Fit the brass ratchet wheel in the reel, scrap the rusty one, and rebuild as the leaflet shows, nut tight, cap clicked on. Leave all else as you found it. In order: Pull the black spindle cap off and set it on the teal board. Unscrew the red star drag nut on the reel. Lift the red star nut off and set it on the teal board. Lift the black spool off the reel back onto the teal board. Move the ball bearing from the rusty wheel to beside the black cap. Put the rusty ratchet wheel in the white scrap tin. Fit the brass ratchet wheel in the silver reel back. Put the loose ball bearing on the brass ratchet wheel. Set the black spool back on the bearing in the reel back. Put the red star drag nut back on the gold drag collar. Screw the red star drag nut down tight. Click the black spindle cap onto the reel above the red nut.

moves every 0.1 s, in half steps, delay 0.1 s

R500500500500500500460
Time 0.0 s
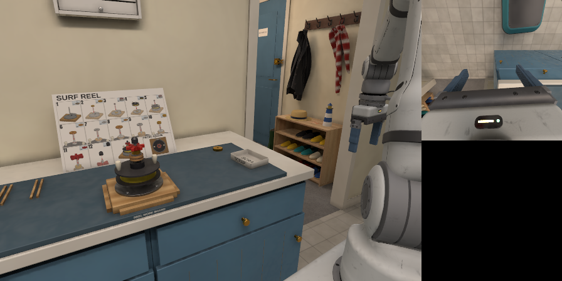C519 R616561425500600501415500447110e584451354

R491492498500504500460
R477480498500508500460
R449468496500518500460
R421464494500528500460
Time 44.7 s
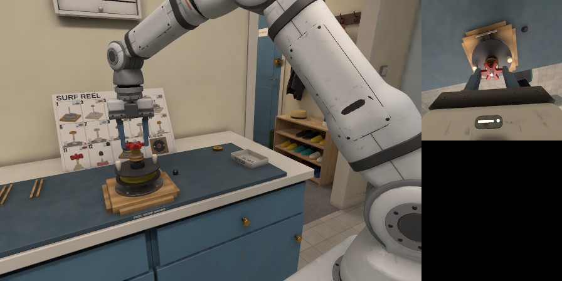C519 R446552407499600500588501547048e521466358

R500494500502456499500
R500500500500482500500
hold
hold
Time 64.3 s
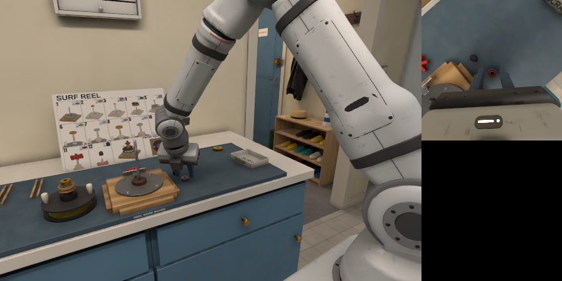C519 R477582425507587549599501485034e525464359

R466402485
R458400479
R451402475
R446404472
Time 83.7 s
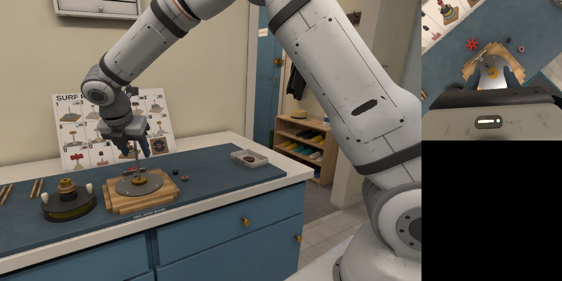C519 R446553409507587550599501485053e520463346

R515402508
R524424512
R537460519
R549498525
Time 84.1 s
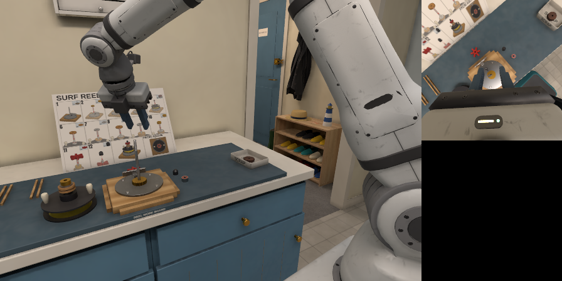C519 R450538411507587550599501485035e526459345

R559536531
R561566532
R561582530
R558590529
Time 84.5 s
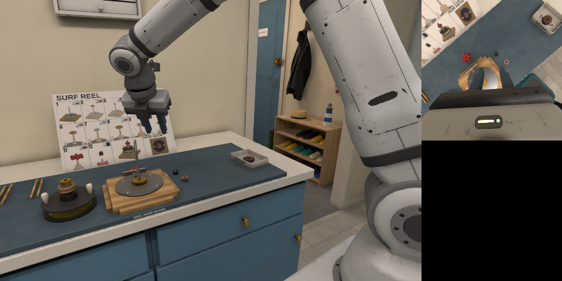C519 R462547417507587550599501485035e531457346

R553592526
R548596523
R544594523
R539590518
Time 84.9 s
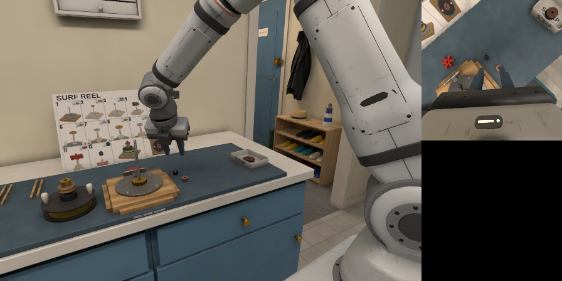C519 R473568423507587550599501485035e530460353

R529576514
R517556508
R507532504
R502514499
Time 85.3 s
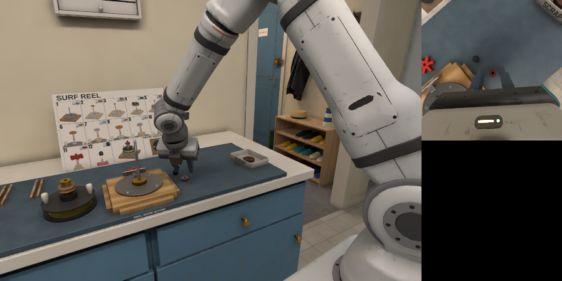C519 R477581425507587550599501485035e526463358

hold
hold
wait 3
R502506499
R502514499
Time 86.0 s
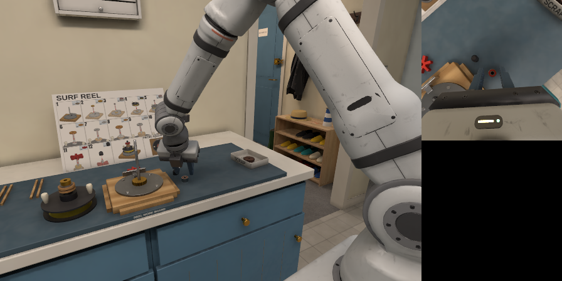C519 R477581425507586550599501485035e526463358

R502520499
R500520500
R500518500
R500512500
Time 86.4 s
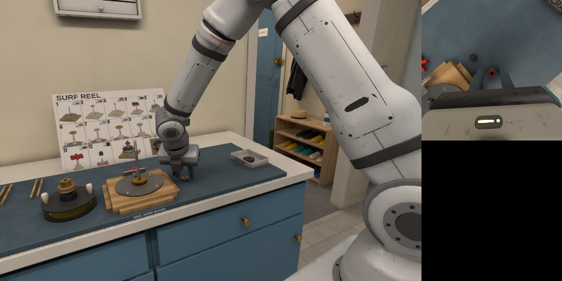C519 R478584425507586550599501485035e524465359

R500506500
hold
hold
R500500500500500500465
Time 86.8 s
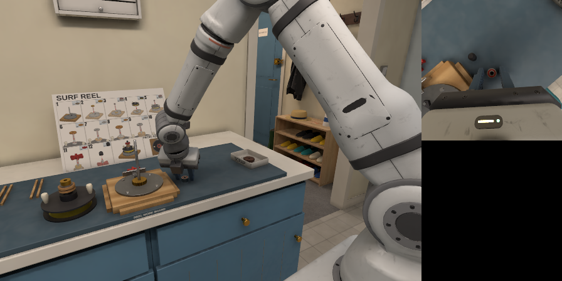C519 R478586425507586550599501485035e523465360

hold
hold
hold
hold
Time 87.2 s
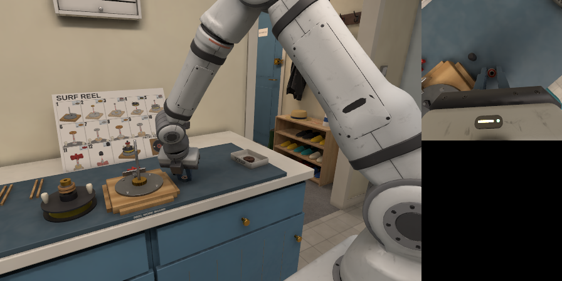C519 R478586425507586550599501485021e523466360

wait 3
R500480500
R499458498
R495430497
R488412493
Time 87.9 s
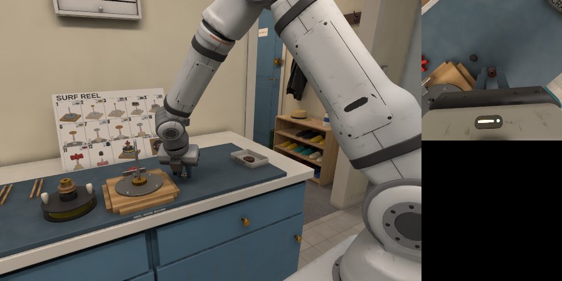C519 R477581425507586550599501485020e527462357

R469402486
R453402476
R439410470
R432418466
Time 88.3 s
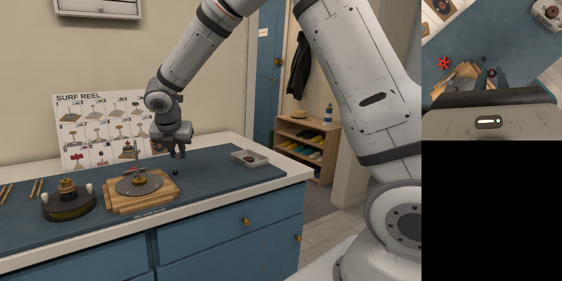C519 R470561421507586550599501485020e531458350

R425426463
R422432462
R422446462
R432462466
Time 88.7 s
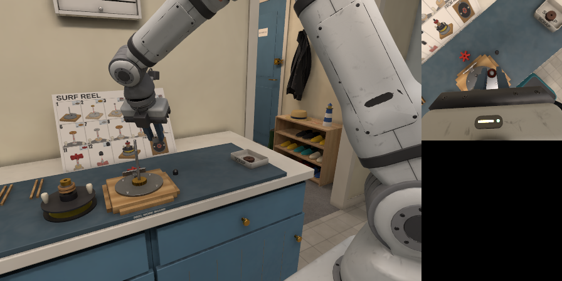C519 R455547414507587550599501485020e527459346

R451488475
R471508486
R488512495
hold
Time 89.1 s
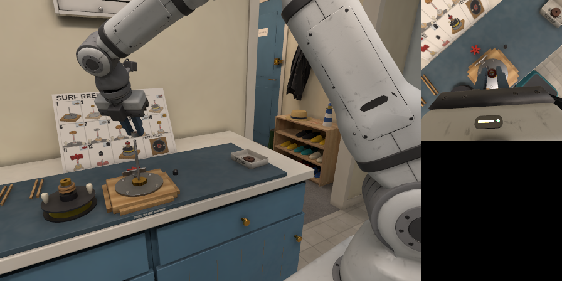C519 R446545409507587550599501485020e522461345

hold
hold
R500500500
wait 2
R502502499
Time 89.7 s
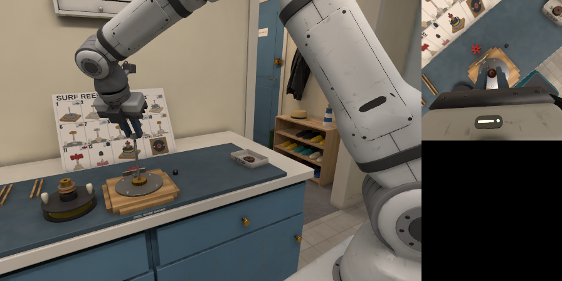C519 R446545409507587550599501485020e522461345

R502506499
R502510499
R500512500
R500512500
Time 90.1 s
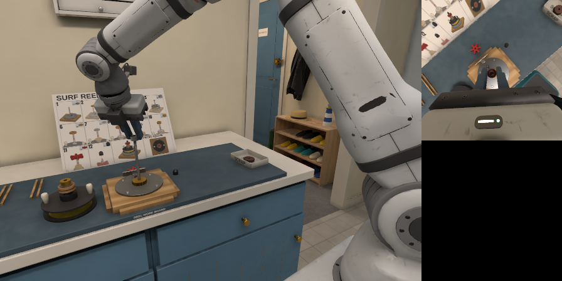C519 R446547409507587550599501485020e522461346

R500512500
R502512499501500504500
R502512499500500506500
R502510499
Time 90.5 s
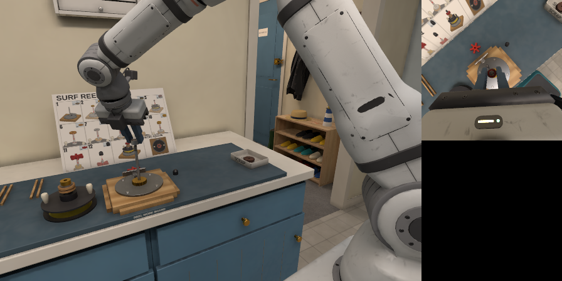C519 R446550409505587550599503485020e522461346

R502510499501500504500
R502512499501500504500
R502512499
R502512499
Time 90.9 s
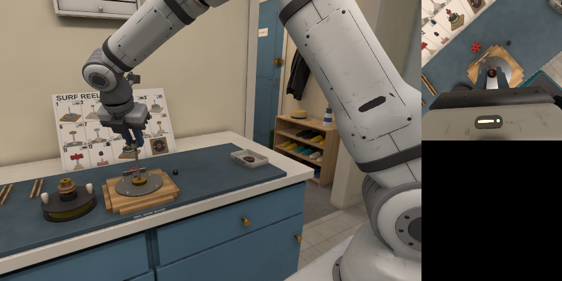C519 R446552409502586550599506485020e522461346

R502512499
R502512499
R502512499
R502512499499500496500
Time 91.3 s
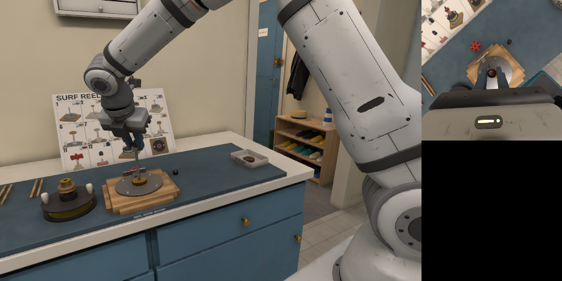C519 R446554409503587550599506485020e522462346

R500510500499500490500
R500508500499500490500
hold
hold
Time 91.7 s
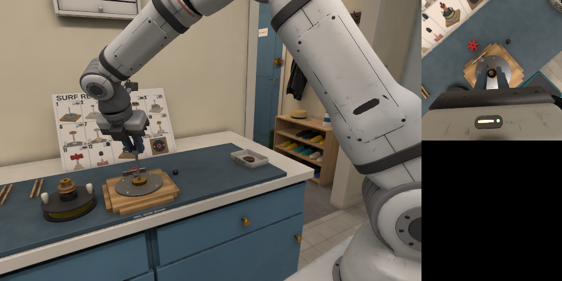C519 R446556409507587550599500485020e519464347

hold
hold
R500518500
R500538500
R500566500
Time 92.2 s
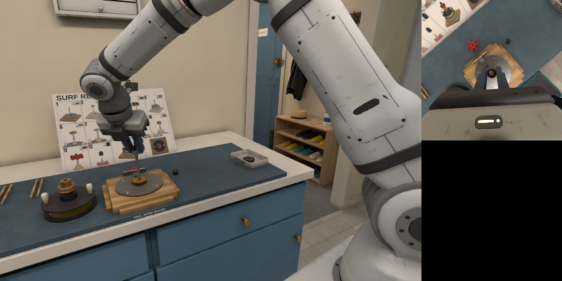C519 R446558409507587550599501485020e518465347

R500582500
R500578500
R500560500
R500534500
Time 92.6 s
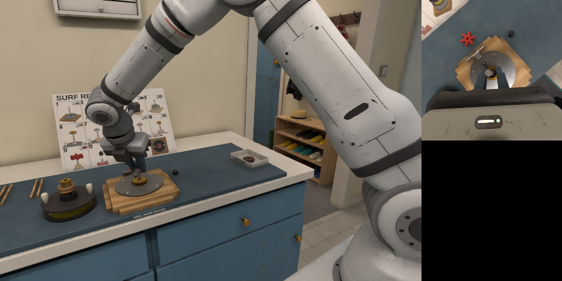C519 R446573409507587550599500485020e512469350

R500516500
R500506500
hold
hold
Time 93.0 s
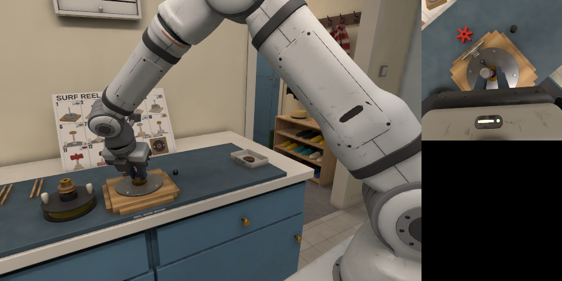C519 R446577409507587550599501485020e511470350

R502500499500500500514
hold
hold
R500500500
hold
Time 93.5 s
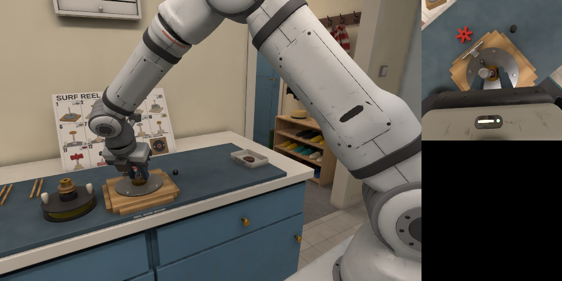C519 R446577409507587550599501485034e511470350

hold
R500490500500500500519
R500472500
R500446500
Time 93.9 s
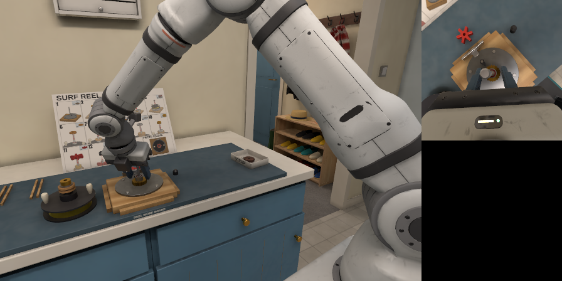C519 R446576409507587550599501485048e511470350

R499420498
R498400499498500501500
R495390497
R486394494494502500500
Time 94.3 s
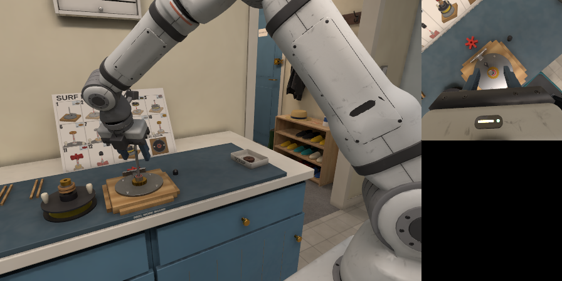C519 R446559409507587549599501485053e517465348

R470406484490504501500
R449432473482508503500
R428468460474510505500
R414504454469512507500
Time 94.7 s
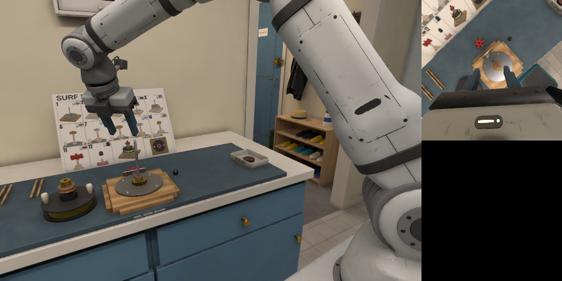C519 R437541403507592538598501481053e516465347

R406532450465512508500
R406550450465510508500
R411562451467510509500
R419570457471510508500
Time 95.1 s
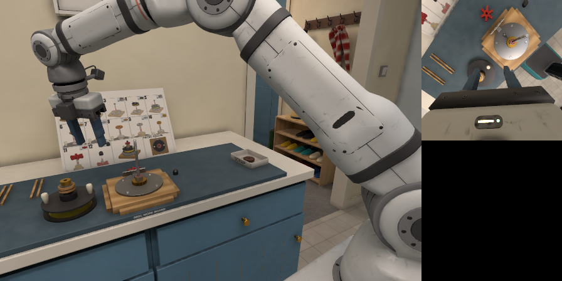C519 R420548394504598517597500474053e505475350

R429572462476510509500
R446566472481506507500
R468552482489504505500
R487532491494502502500
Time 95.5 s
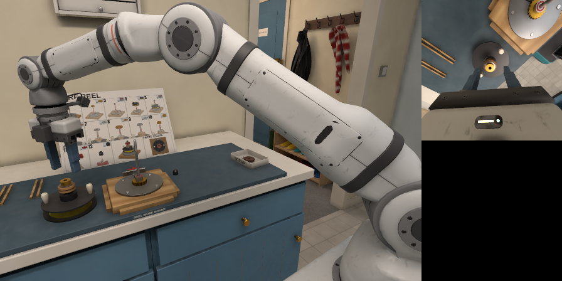C519 R407563387500600501595500468053e493491354

R495514497
R500504500
hold
hold
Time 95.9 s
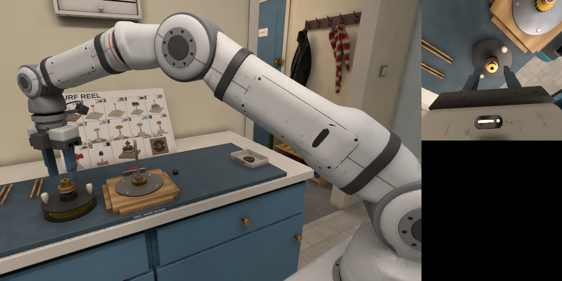C519 R406565387500600500595500468053e492492354

hold
hold
R500510500
R500526500
R500544500
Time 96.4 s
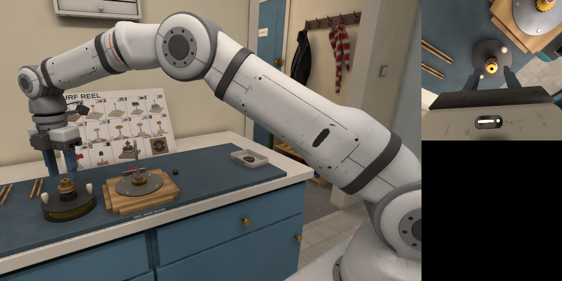C519 R406567387500600500595500468053e492493355

R500554500
R502552499
R500542500
R500526500
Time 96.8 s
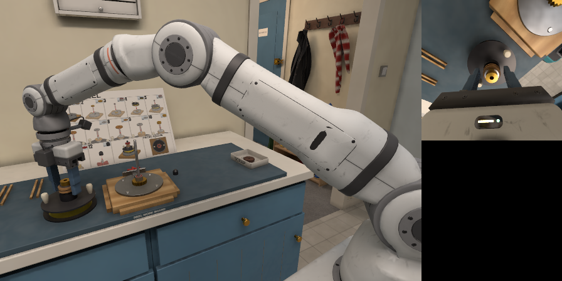C519 R406576387500600500595500468053e491495355

R500514500
hold
hold
R500498500501500502460
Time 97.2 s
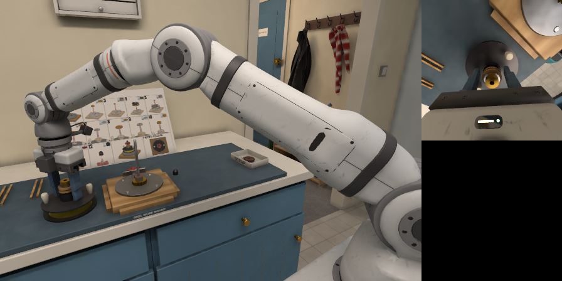C519 R406579387500600500595500468053e490496355

R500498500501500502460
R502500499500500500460
R502500499500500500460
R500500500500500500461
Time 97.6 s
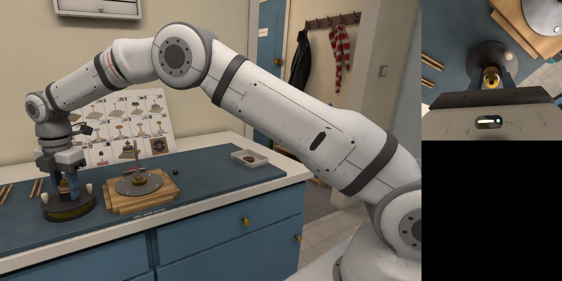C519 R406579387499600500595501468038e490495355

hold
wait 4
R500486500
R500468500
R500442500
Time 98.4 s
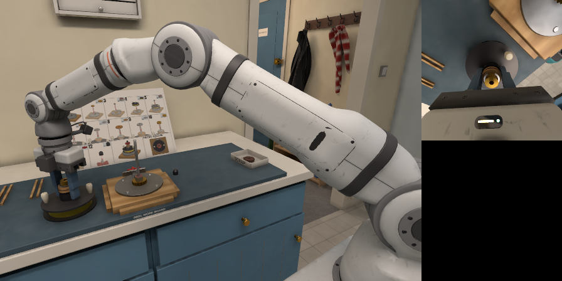C519 R406577387499600500595501468038e491495355

R502420499
R505404503
R512396507
R527396513
